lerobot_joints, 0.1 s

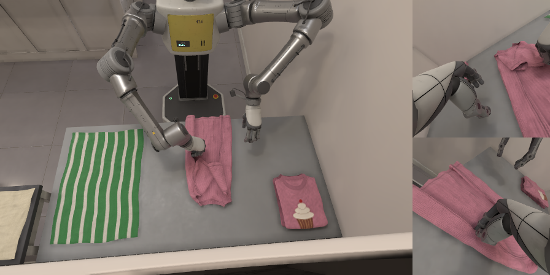R joints 101 33 -123 68 -24 45 110, 665 -23 839, -4 -23 -97, 0 97 -23, 0, tips 18 48 132, 24 58 136, 7 55 135, -11 51 131. L joints 116 66 -123 111 -117 42 -88, 628 227 924, 8 -6 -99, -99 -10 -7, 59, tips 12 -13 134, 24 -89 135, 6 -89 135, -11 -89 131. Torso joints 626. Base. Camera 1099 -16 1844, -44 6 -89, 7 100 3
{"right_j1.pos": 100.7, "right_j2.pos": 32.6, "right_j3.pos": -123.5, "right_j4.pos": 67.8, "right_j5.pos": -24.3, "right_j6.pos": 45.1, "right_j7.pos": 109.9, "right_grip.pos": 0, "right_thumb_x.pos": 18.3, "right_thumb_y.pos": 47.8, "right_thumb_z.pos": 131.7, "right_index_x.pos": 24.1, "right_index_y.pos": 57.6, "right_index_z.pos": 135.8, "right_middle_x.pos": 6.7, "right_middle_y.pos": 54.7, "right_middle_z.pos": 134.6, "right_ring_x.pos": -10.9, "right_ring_y.pos": 51.4, "right_ring_z.pos": 131.4, "left_j1.pos": 116.3, "left_j2.pos": 65.7, "left_j3.pos": -122.9, "left_j4.pos": 111.1, "left_j5.pos": -117.5, "left_j6.pos": 42.4, "left_j7.pos": -87.9, "left_grip.pos": 57, "left_thumb_x.pos": 12.4, "left_thumb_y.pos": -13.3, "left_thumb_z.pos": 134.3, "left_index_x.pos": 24.4, "left_index_y.pos": -88.7, "left_index_z.pos": 135.3, "left_middle_x.pos": 6.1, "left_middle_y.pos": -89.0, "left_middle_z.pos": 135.3, "left_ring_x.pos": -11.2, "left_ring_y.pos": -89.4, "left_ring_z.pos": 131.4, "t1.pos": 626.2, "forward.pos": 0.0, "left.pos": 0.0, "turn_left.pos": 0.0}

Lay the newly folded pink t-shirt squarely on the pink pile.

{"right_j1.pos": 102.1, "right_j2.pos": 31.5, "right_j3.pos": -124.3, "right_j4.pos": 66.9, "right_j5.pos": -24.4, "right_j6.pos": 46.4, "right_j7.pos": 111.3, "right_grip.pos": 0, "right_thumb_x.pos": 21.3, "right_thumb_y.pos": 74.7, "right_thumb_z.pos": 117.7, "right_index_x.pos": 20.8, "right_index_y.pos": 35.8, "right_index_z.pos": 125.7, "right_middle_x.pos": 6.2, "right_middle_y.pos": 45.7, "right_middle_z.pos": 129.5, "right_ring_x.pos": -10.9, "right_ring_y.pos": 51.3, "right_ring_z.pos": 131.4, "left_j1.pos": 116.3, "left_j2.pos": 65.7, "left_j3.pos": -122.9, "left_j4.pos": 111.1, "left_j5.pos": -117.4, "left_j6.pos": 42.4, "left_j7.pos": -87.9, "left_grip.pos": 58, "left_thumb_x.pos": 12.6, "left_thumb_y.pos": -12.2, "left_thumb_z.pos": 134.3, "left_index_x.pos": 24.4, "left_index_y.pos": -88.9, "left_index_z.pos": 135.3, "left_middle_x.pos": 6.1, "left_middle_y.pos": -89.1, "left_middle_z.pos": 135.3, "left_ring_x.pos": -11.3, "left_ring_y.pos": -89.3, "left_ring_z.pos": 131.4, "t1.pos": 626.2, "forward.pos": -0.2, "left.pos": 0.0, "turn_left.pos": 0.0}
